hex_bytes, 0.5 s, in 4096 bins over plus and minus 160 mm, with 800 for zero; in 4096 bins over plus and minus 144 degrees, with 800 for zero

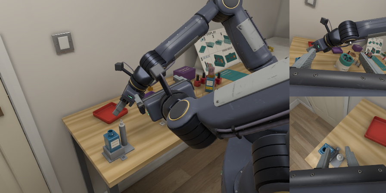R -127 386 641, -63 77 8, 13 0 99, 36. L 19 241 495, -22 16 96, 92 -30 26, 110. Base. Camera 564, -3 47 88, 100 7 0

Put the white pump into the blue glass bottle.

71F8228E0800800800ACD800800800800800800000800800800
